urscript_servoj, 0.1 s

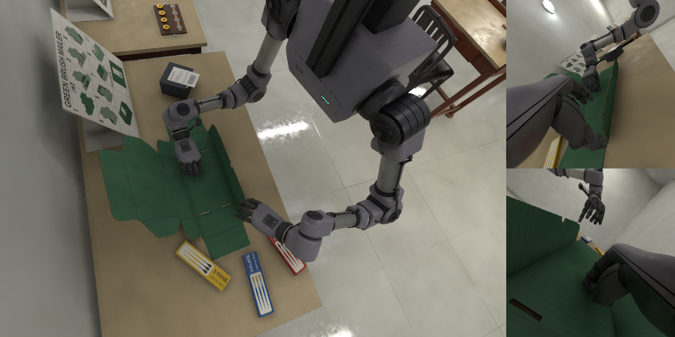R joints 3 1 100 63 -88 -75, 425 -80 794, 8 43 -90, 12 89 44, 0, tips 13 45 119, 21 53 126, 5 54 125, -11 51 122, -29 52 109. L joints -13 32 129 78 -72 -51, 353 184 882, 10 -35 -93, -27 89 -36, 74, tips 15 -4 125, 25 -91 126, 5 -94 125, -15 -93 122, -37 -91 108. Torso joints 454. Base. Camera 585 268 1718, -35 -24 -91, -82 55 17
servoj([0.0566, 0.0184, 1.7486, 1.0932, -1.5446, -1.3145]) # right
rq_move(255) # right
set_thumb([0.013, 0.045, 0.119]) # right
set_index([0.021, 0.053, 0.126]) # right
set_middle([0.005, 0.054, 0.125]) # right
set_ring([-0.011, 0.051, 0.122]) # right
set_little([-0.029, 0.052, 0.109]) # right
servoj([-0.2328, 0.5542, 2.2546, 1.3650, -1.2650, -0.8937]) # left
rq_move(59) # left
set_thumb([0.015, -0.004, 0.125]) # left
set_index([0.025, -0.091, 0.126]) # left
set_middle([0.005, -0.094, 0.125]) # left
set_ring([-0.015, -0.093, 0.122]) # left
set_little([-0.037, -0.091, 0.108]) # left
set_torso([0.454])
set_base([0.000, 0.000, 0.0000])

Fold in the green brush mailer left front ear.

servoj([0.0457, 0.0129, 1.7311, 1.0720, -1.5458, -1.3238]) # right
rq_move(254) # right
set_thumb([0.016, 0.062, 0.112]) # right
set_index([0.020, 0.039, 0.121]) # right
set_middle([0.005, 0.045, 0.123]) # right
set_ring([-0.012, 0.051, 0.122]) # right
servoj([-0.3405, 0.7397, 2.2224, 1.6730, -1.0761, -1.0945]) # left
rq_move(111) # left
set_thumb([0.015, -0.015, 0.125]) # left
set_index([0.024, -0.081, 0.126]) # left
set_middle([0.005, -0.083, 0.125]) # left
set_ring([-0.014, -0.083, 0.122]) # left
set_little([-0.035, -0.083, 0.109]) # left
set_torso([0.453])
set_base([0.000, 0.000, -0.0001])
